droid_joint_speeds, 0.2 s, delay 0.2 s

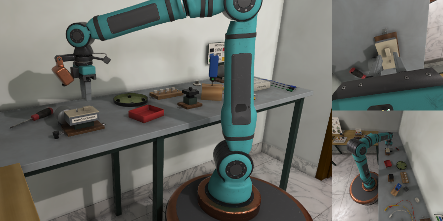R joints -54 -1 108 0 73 -36, 397 462 126, 0 0 -100, -100 0 0, 32. Camera -589 780 435, 77 -54 -34, -56 -83 2

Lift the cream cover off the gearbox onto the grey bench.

[0.00, 0.03, 0.12, 0.01, -0.16, 0.00, 0.71]
